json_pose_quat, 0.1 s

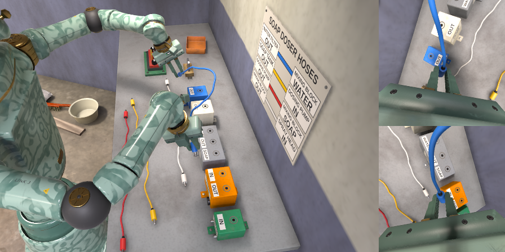R 614 -122 1034, 35 9 -93, 92 -19 33, 16. L 616 264 1035, 39 -9 -92, -91 -19 -36, 16. Base. Camera 524 -644 1690, 10 68 -73, 99 -15 0
{"right": {"position": [0.614, -0.122, 1.034], "rotation": [0.080, 0.754, 0.630, 0.168], "gripper": 0.016}, "left": {"position": [0.616, 0.264, 1.035], "rotation": [0.091, -0.751, 0.628, -0.182], "gripper": 0.016}, "base": [0.000, 0.000, 0.000]}

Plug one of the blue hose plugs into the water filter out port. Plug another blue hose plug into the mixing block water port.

{"right": {"position": [0.618, -0.088, 1.027], "rotation": [0.044, 0.772, 0.590, 0.231], "gripper": 0.000}, "left": {"position": [0.627, 0.270, 1.024], "rotation": [0.057, -0.771, 0.582, -0.252], "gripper": 0.000}}
